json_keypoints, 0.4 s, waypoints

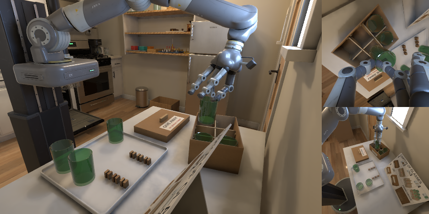R 723 104 219, -20 -21 -96, -65 -70 29, 0, tips 0 -11 175, 30 106 172, 0 9 177, -30 98 175. Base. Camera 729 -565 421, -30 88 -36, 94 33 1
{"arm": {"points": [747.0, 129.3, 333.6, 729.4, 110.6, 216.0, 716.5, 96.6, 221.8], "thumb": [0.0, -11.3, 174.9], "index": [30.3, 106.0, 171.6], "middle": [0.0, 8.6, 177.3], "ring": [-30.3, 98.4, 175.2]}, "base": [0.0, 0.0, 0.000]}

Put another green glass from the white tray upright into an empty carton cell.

{"arm": {"points": [747.5, 128.9, 279.4, 729.5, 109.3, 162.0, 715.8, 96.1, 168.0], "thumb": [0.0, 7.2, 166.1], "index": [30.3, 108.2, 170.1], "middle": [0.0, -20.5, 161.2], "ring": [-30.3, 98.0, 175.4]}, "base": [0.1, 0.0, 0.000]}
